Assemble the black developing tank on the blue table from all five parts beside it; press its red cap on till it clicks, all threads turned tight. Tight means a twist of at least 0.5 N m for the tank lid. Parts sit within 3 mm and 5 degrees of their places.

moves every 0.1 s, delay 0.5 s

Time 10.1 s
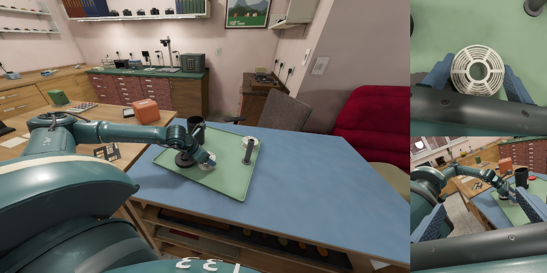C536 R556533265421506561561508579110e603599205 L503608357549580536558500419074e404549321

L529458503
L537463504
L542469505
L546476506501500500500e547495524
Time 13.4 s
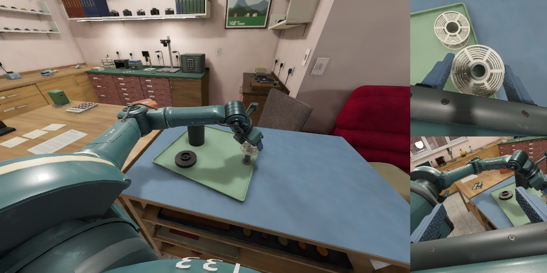C536 R556533266421506561561508579110e603599205 L549592361550579535557501418074e446553340

hold
hold
L501502500500500500514
hold
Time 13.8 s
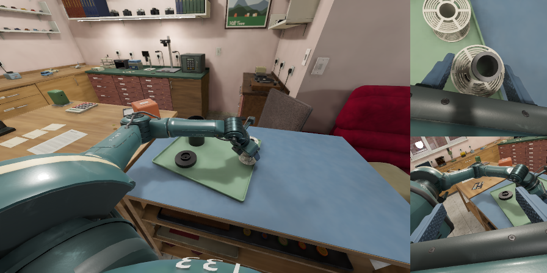C536 R556533266421506561561508579110e603599205 L549605361550579535557501418074e446559339

hold
hold
L498496499
L494489497
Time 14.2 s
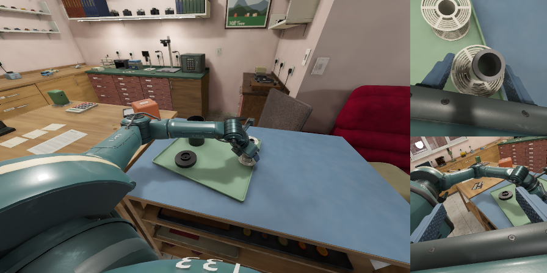C536 R556533266421506561561508579110e603599205 L549605361550579535557501418075e446559339

L495484496
L501483498500502500503
L510482505500505499500
L518478514500507499500
